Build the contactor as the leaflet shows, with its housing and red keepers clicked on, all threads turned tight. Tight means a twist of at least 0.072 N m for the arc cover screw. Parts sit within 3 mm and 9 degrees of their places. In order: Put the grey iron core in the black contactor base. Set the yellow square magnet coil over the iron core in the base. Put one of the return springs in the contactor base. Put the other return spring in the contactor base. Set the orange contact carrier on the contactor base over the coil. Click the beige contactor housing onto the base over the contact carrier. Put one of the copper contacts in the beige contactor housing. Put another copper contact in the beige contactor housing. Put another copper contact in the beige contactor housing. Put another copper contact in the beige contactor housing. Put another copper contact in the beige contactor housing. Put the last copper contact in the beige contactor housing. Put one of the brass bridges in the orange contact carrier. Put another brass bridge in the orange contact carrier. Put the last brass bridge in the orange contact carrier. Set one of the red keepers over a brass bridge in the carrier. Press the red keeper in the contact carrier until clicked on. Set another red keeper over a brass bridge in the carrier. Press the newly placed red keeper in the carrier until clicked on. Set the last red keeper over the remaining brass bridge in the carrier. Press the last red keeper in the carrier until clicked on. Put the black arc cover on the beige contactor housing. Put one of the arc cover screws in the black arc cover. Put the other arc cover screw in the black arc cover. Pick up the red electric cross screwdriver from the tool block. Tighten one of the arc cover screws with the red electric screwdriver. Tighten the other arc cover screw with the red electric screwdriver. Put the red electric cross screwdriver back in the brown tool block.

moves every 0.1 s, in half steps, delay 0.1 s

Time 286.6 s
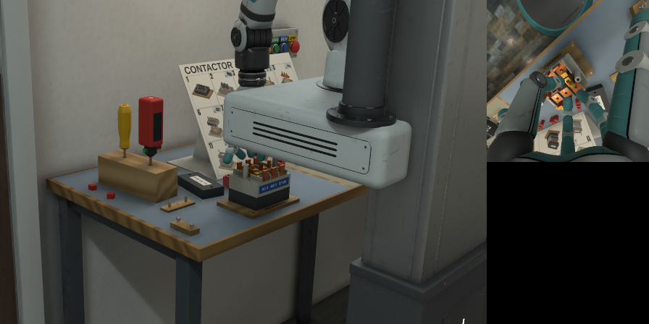C518 R510607598505600495432507573028t500478646i612463630m513518647r487518647l389464631e527453560

R518486536504562500500t500503499m498497499r502497499
R518484540504570500500t500510494i501500500m494492495r506492495l500499500
R520484540504572500500t500499500i504499496m501501500r500501500l497499497
R520486540504572500500t500503499i502499498m498497499r502497499l499499498
R520486540504570500500t500507497i496501503m496494497r504494497l502501501
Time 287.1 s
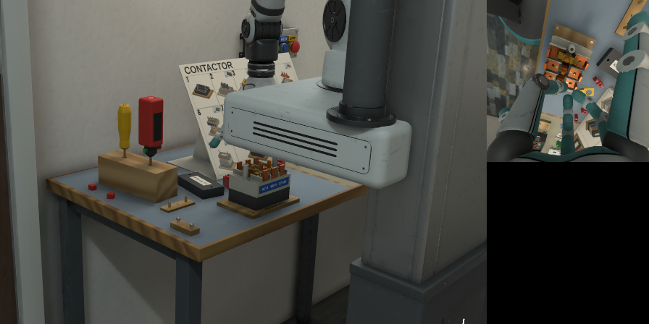C518 R515603608503600496486505599016t500485643i611464631m510513644r491513644l390464632e531454561

R519486534504562498500t500512493i494502505m494491494r507491494l505502504
R515488527504550500500t500492504i503499498m504505503r496505503l496499497
R510492517502532500500m505508505l494498495
hold
Rr498504502
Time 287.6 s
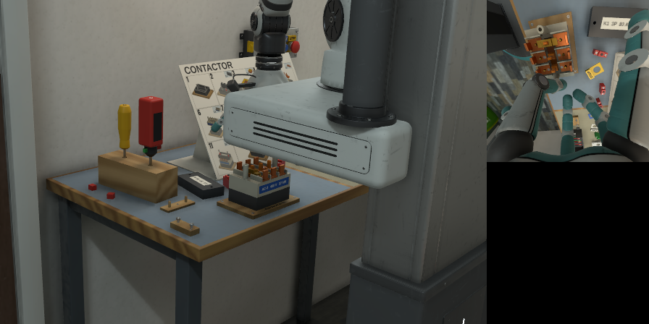C518 R518601616502600497530502595020t500482646i611464630m511514645r490514645l392465634e534454563

Rl496499496
hold
Rl497499497
Rl496499496
B501495500
Rl497499497 B502487500
B504477500
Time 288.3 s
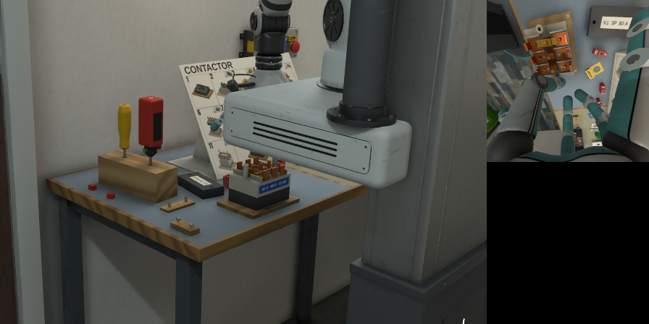C518 R518601616502600497530502595024t500480646i612463629m512516646r489516647l389464631e534454564

B505469500
B507460500
B508453499
B509447499
B510442499
